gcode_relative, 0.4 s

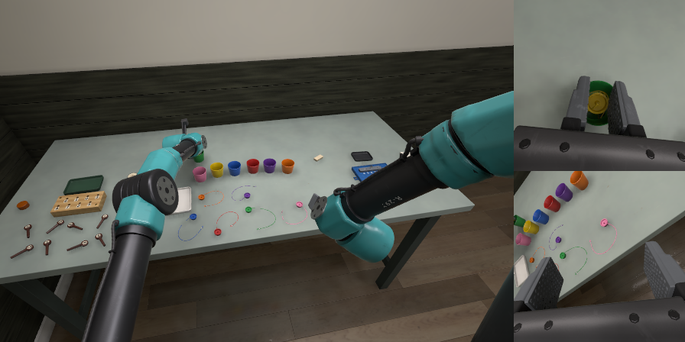R 477 -257 203, 83 -3 -55, -28 -88 -38, 94. L 991 156 69, 77 -24 -60, -29 -96 1, 24. Camera 54 -9 729, 75 -8 -66, -11 -99 0

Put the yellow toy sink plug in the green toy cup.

T2 G91 G1 X0.0 Y0.0 Z0.0 A0.0 B0.0 C0.0 S35.8
